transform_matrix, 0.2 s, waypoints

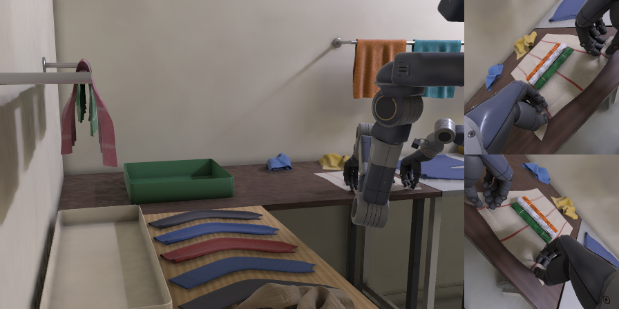R 443 -94 15, 0 0 -100, 97 26 0, 8, tips 15 35 124, 21 59 125, 4 56 125, -12 58 122, -28 59 109. L 449 97 15, 0 0 -100, -97 26 0, 9, tips 15 -34 124, 22 -59 126, 4 -57 126, -13 -58 122, -28 -59 109. Base. Camera -1116 980 468, 95 -25 -19, -26 -97 0
right matrix: -0.257 0.966 0.005 0.443 0.967 0.257 -0.001 -0.094 -0.003 0.004 -1.000 0.015; gripper: 0.008; thumb: 0.015 0.035 0.124; index: 0.021 0.059 0.125; middle: 0.004 0.056 0.125; ring: -0.012 0.058 0.122; little: -0.028 0.059 0.109
left matrix: -0.256 -0.967 0.003 0.449 -0.967 0.256 -0.002 0.097 0.001 -0.004 -1.000 0.015; gripper: 0.009; thumb: 0.015 -0.034 0.124; index: 0.022 -0.059 0.126; middle: 0.004 -0.057 0.126; ring: -0.013 -0.058 0.122; little: -0.028 -0.059 0.109
base: 0.000 0.000 0.000

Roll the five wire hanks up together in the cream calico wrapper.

right matrix: -0.247 0.969 -0.003 0.444 0.969 0.247 0.000 -0.095 0.001 -0.003 -1.000 0.013; gripper: 0.001; thumb: 0.015 0.037 0.124; index: 0.021 0.054 0.126; middle: 0.004 0.052 0.125; ring: -0.012 0.052 0.122; little: -0.028 0.053 0.109
left matrix: -0.254 -0.967 0.008 0.450 -0.967 0.254 -0.001 0.097 -0.001 -0.008 -1.000 0.013; gripper: 0.000; thumb: 0.015 -0.039 0.124; index: 0.021 -0.052 0.126; middle: 0.004 -0.051 0.126; ring: -0.013 -0.053 0.122; little: -0.028 -0.053 0.109
